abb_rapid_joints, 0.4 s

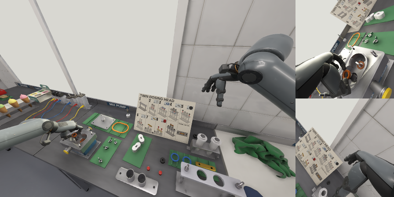R joints 42 76 -8 125 73 -97 48, 531 -276 423, 0 0 -100, 100 0 0, 96, tips 17 -13 122, 29 106 123, 6 107 125, -18 107 121. L joints 7 97 -30 102 107 -27 -38, 528 494 115, 14 15 -98, -81 58 -3, 13, tips 17 -25 108, 26 -64 109, 6 -44 65, -13 -42 58. Torso joints 705. Base. Camera 139 3 660, 83 3 -55, 4 -100 0
T_ROB_R: MoveAbsJ [42.0,75.6,-8.2,125.4,73.0,-96.8,47.7], vmax, fine, tool0;
T_ROB_R: g_MoveTo 96.0;
T_ROB_R: Set_thumb [16.8,-12.7,121.9];
T_ROB_R: Set_index [29.1,106.0,123.5];
T_ROB_R: Set_middle [5.6,107.0,124.6];
T_ROB_R: Set_ring [-18.0,106.8,121.1];
T_ROB_L: MoveAbsJ [7.2,97.5,-29.7,102.1,107.0,-27.2,-38.4], vmax, fine, tool0;
T_ROB_L: g_MoveTo 12.6;
T_ROB_L: Set_thumb [17.3,-25.2,108.3];
T_ROB_L: Set_index [25.5,-64.5,109.3];
T_ROB_L: Set_middle [5.6,-44.2,65.4];
T_ROB_L: Set_ring [-13.4,-41.9,57.9];
Set_torso [705.2];
Set_base [0.0,0.0,0.0];

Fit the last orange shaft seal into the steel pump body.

T_ROB_R: MoveAbsJ [42.0,75.6,-8.2,125.3,72.9,-96.8,47.6], vmax, fine, tool0;
T_ROB_L: MoveAbsJ [9.5,96.4,-31.5,101.9,102.1,-29.8,-34.7], vmax, fine, tool0;
T_ROB_L: g_MoveTo 0.0;
T_ROB_L: Set_thumb [18.2,-28.3,106.7];
T_ROB_L: Set_index [25.5,-59.2,107.2];
T_ROB_L: Set_middle [5.6,-44.2,65.8];
T_ROB_L: Set_ring [-13.2,-41.1,58.5];
